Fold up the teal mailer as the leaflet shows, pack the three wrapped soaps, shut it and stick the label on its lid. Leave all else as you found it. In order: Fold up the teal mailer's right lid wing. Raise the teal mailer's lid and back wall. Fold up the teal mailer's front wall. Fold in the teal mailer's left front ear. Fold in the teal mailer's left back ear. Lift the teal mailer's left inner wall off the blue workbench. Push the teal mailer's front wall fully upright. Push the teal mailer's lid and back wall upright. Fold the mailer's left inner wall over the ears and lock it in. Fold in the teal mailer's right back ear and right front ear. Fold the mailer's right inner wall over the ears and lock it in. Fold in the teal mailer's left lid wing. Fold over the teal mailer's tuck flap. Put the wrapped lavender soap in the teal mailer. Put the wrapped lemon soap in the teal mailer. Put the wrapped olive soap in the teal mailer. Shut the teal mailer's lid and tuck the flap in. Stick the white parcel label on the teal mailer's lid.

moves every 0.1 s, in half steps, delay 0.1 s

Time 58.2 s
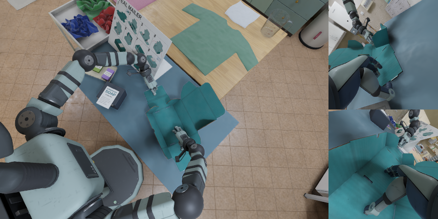C570 R531735292493600498463499593080t513483599i517593601m501599598r489599597e524635230 L495735363510598486446518582029t513489591i513432591m505464562r492467556e425656360

hold
L504508498
L506512496
L507512491
L507506487
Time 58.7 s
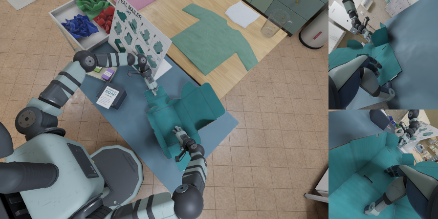C570 R531735292493600498463499593080t513483599i517593601m501599598r489599597e524635230 L496736362510598486445518582029t513489590i513432591m505464562r491467556e426658360

L507504483
L507504483
L505504486
Lt502499500
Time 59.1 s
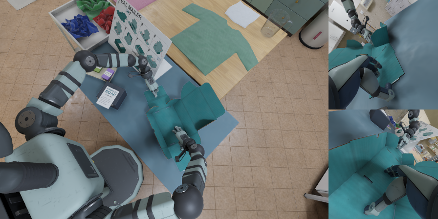C570 R531735292493600498463499593080t513483599i517593601m501598598r489599597e524635230 L496736360510599486445517582031t511491591i513432591m505464562r491467556e426657360

Rt500511504
Lt503498500
L503502490
L505490488t504498499
L507474483498500500500
L508464477496500498500t504496499
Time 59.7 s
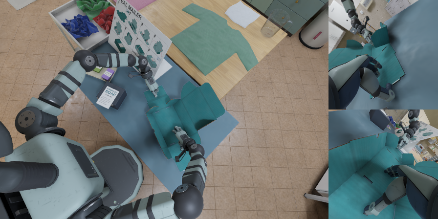C570 R531735292493600499463499593080t513482599i518592601m501598598r489599597e524635230 L497735360510599486445517582031t512492592i513432591m505464562r491467556e426654360

L510464471494500496500t503496498
L514466467494502496500t503495498
Rt500510503i500498501m502497503 L514472467492502497500t504493497
L505490484t503493497
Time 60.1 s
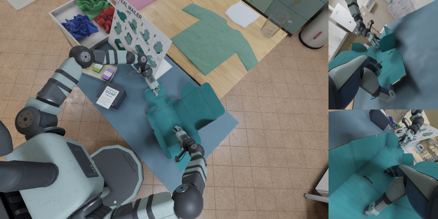C570 R531735292493600499463498593080t512482599i517592601m501598598r489599597e524635230 L498727358513598484445520581033t513493591i513432591m505464562r491467556e424650360

L494510504494500498500
Rt501509503i500499500 L491528515494500498500t502495498
Rt500508503 L491536517t502498499
L493540515496500498500
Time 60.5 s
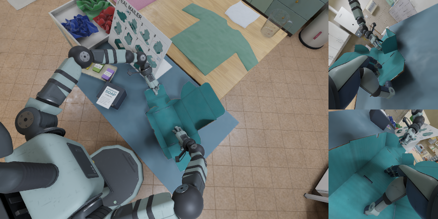C570 R531735292493600498463499593080t512483599i518593601m501598598r489599597e524635230 L496729360514597480446524581025t514486589i513432591m505464562r491467556e423655361

Rt500509503i500498501 L497540512t502501500
Rt500511504i500497502m502496504 L498528506
Rt500512504m502495504 Lt501503500
Lt500503500
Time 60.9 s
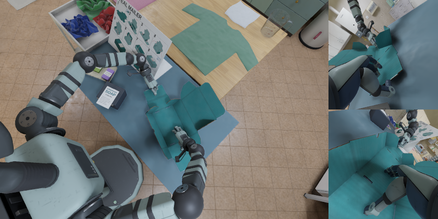C570 R531735292493600499463499593080t512483599i518593602m501599598r489599597e524635230 L496735362515597479446526580026t515487590i513432591m505464562r491467556e424660361

Rt500509503i500498500m502496503 Lt499503500
Rt500506502i500499500m502497503 Lt499503500
Rt500504502i500501500 Lt498502500
L504502494498500500500t499501500
Rt500506502 L505504486
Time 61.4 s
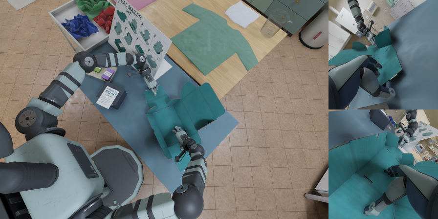C570 R531735292493600499463498593080t513482599i518593601m501598598r489599597e524635230 L496735362515597479446526580029t513489590i513432591m505464562r491467556e424661361

Rt500504502m502498503 L508504477498500498500
Rt500502501i500501499 L512500473
Rt500501501i500502499m502499503 L512490471498500498500
Rt500501500 L514472471496502498500
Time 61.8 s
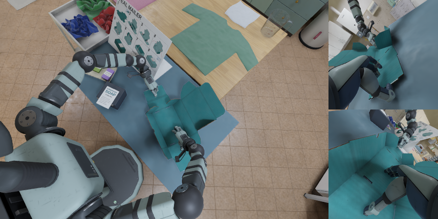C570 R531735292493600499463498593080t513481599i518593601m501597598r489599597e524635230 L497734359516596478446527579033t512493591i513432591m505464562r491467556e423659361

Rt500501500i500503498 L514454467496502498500t502495499
Rm502501502 L515444463496502498500t502494499
L519442457496502498500t502493499e486466503
Rt500505502i500500501m502500503 L521444452t502494499e490466501
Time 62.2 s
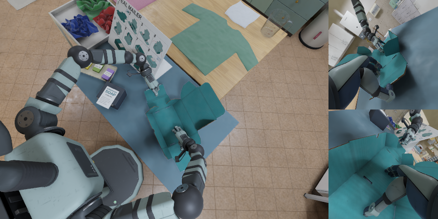C570 R531735292493600499463498593080t512481599i518595600m501597598r489599597e524635230 L499723354517596476447530579030t513490591i513432591m505464562r491467556e421651362

Rt501509503i500496502m502498503 L523446450496500500500
Rt501515505i500493503m502496504 L525448450
L526452446500500500500
Rt501513505 L528460440504500502500
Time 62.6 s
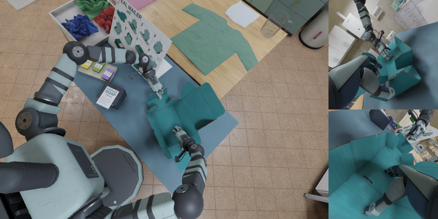C570 R531735292493600499463499593080t512482599i518593601m501598598r489599597e524635230 L504711342517595475447530579027t513487590i513432591m505464562r491467556e421643360

L531470434506500504500
Rt500512504i500496501 L533480432508500505500t500501500
Rt500511503i500497501m502496503 L533490432506500506500
Rt500509503i500498501 L531500434506500504500t499502500
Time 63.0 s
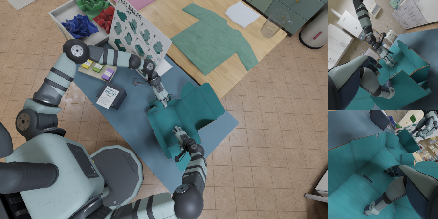C570 R531735292493600499463499593080t512483599i518593601m501598598r489599597e524635230 L511707328514597480446524580028t514488590i513432591m505464562r491467556e427637356

Rt500508503 L526508442506500504500
L523510452
Rt500507502i500499500m502497503 L511506483504496504500t500501500
Rt500506502 L490500531504488504500t500501500
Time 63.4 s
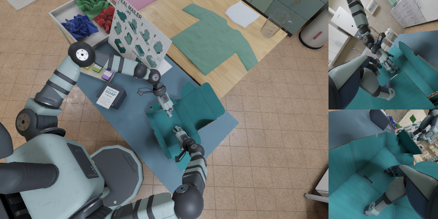C570 R531735292493600499463499593080t513482599i518593601m501598598r489599597e524635230 L514708321512598484444520581029t513489590i513432591m505464562r491467556e432635352

Rt500505502i499500500m502498503 L474498564504486504500
Rt500506502i500499500m502497503 L467502576t500501500
Rt500509503i500497501m502496503 L471500568502494502500
L480494552500488506500
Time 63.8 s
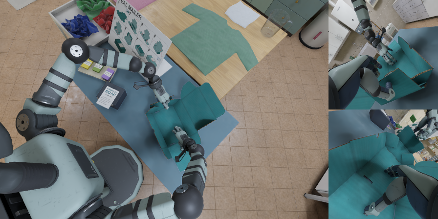C570 R531735292493600499463499593080t512482599i518593601m501598598r489599597e524635230 L507707336511599487437517576030t513490591i513432591m505464562r491467556e425633355

Rt500511504i500497502m502496504 L486482531499478510500e475490510
Rt500514505i500495502m502495504 L491470515499470514500e474478504
L492470503499466514500e478472500
Rt500512504i500496501 L494478494499464512500e480474497
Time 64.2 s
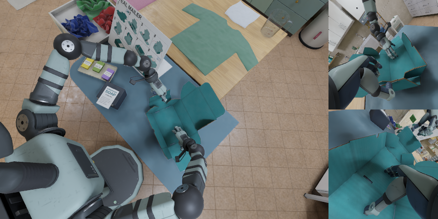C570 R531735292493600499463499593080t512483599i518593601m501598598r489599597e524635230 L505702339505599487423512563030t513490591i513432591m505464562r491467556e420629356

Rt500509503i500498500m502496503 L493490484497464510500e482484499
Rt500508502 L492502474497464510500e484490501
Rt500507502i500499500m502497503 L492512468495464508500
Rt500509503i500498501m502496503 L492516466494462506500
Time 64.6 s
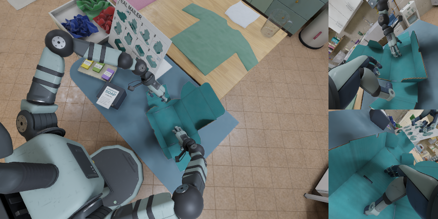C570 R531735292493600499463499593080t512482599i518593601m501598598r489599597e524635230 L503702334502599485408507539030t513490591i513432591m505464562r491467556e416626357

Rt500512504i499496502m502495504 L490518467494462506500
Rt500513505 L490516465494464506500
L490516465494464504500
Rt500511504 L492518464494462504500
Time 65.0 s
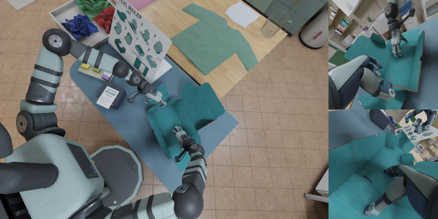C570 R531735292493600499463499593080t512483600i518593601m501598598r489599597e524635230 L500706326503598481401504509030t513490591i513432591m505464562r491467556e415625356

Rt500509503i500498501m502496503 L490518465494462506500
Rt500507502i500499500m502497503 L490518465494464506500
Rt500506502 L492512472496472504500
Rt500504502i500501500 L497506486498486502500
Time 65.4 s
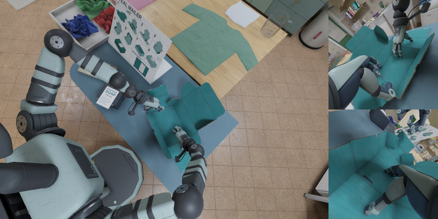C570 R531735292493600499463499593080t512482599i518593601m501598598r489599597e524635230 L498709319504598478401501486030t513490591i513432591m505464562r491467556e418623354

Rt500504502m502498503
Rt500505502i500499500 L502502502
Rt500504501i500500499
Rt500502500i500501499
hold
Lt501501503i500498505m500500504r500500501
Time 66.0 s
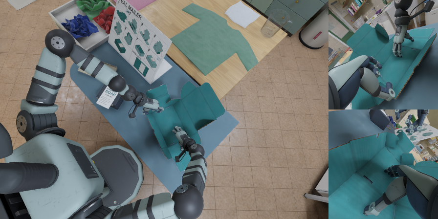C570 R531735292493600499463498593080t513482599i518594600m501598598r489599597e524635230 L498709319504597478401501486030t513490591i513432591m505464562r491467556e419623354

Lt503506509i501491511m499497517r500501511
Lt500513512i502484512m499480535r499491533
Lt499517510i503485508m499454538r498460545
Lt499514504i504489502m499455525r498446534
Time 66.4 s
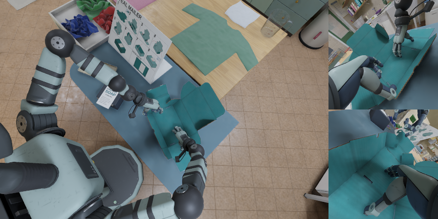C570 R531735292493600499463498593080t512482599i518594600m501598598r489599597e524635230 L498709319504598478401501486058t514502603i515415604m504447597r490459588e419623354

Li502496500r499458515
Lt499504499i502498500m500483500r500475500
Lt499502500r500489498
hold
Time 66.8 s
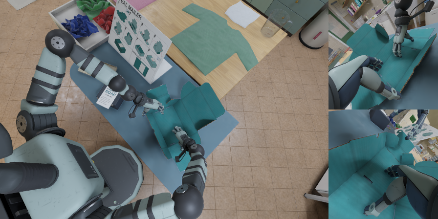C570 R531735292493600499463498593080t512482599i518594600m501598598r489599597e524635230 L498709319504597478401501486081t512511603i518410604m504411605r489411602e419623354

Rt500507503i500498501m502497503
Rt500514505i500494503m502495504 L507510487500498500500r500499500
Rt500516506i500493503m502494504 L515530461500494502500
Rt501515505 L522548444502490502500
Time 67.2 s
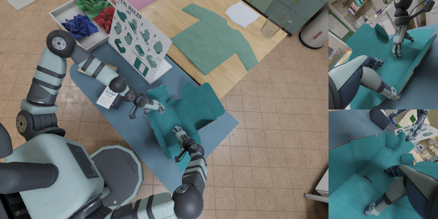C570 R531735292493600499463498593080t512482599i518593601m501598598r489599597e524635230 L499711316504597478401500484081t512510603i518411604m504410605r489410602e423624352

Rt501513504i500496501m502495503 L524554444502490500500
Rt500509503i500498500m502496503 L519556457502492500500
Rt500507502i500499500m502497503 L510560477e541544491
Rt500506502i499500500 L508556495
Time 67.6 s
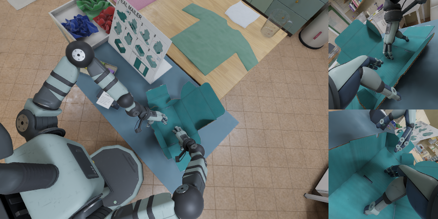C570 R531735292493600499463499593080t513483599i518593601m501599598r489599597e524635231 L503723306504598480402500478081t512511603i518411604m504410605r489410602e436630347

Ri500499500 L512542505498500502500
L519522509498502504500
L525506510499502508500
Rt500508503i500498501m502496503 L529500514497502514500
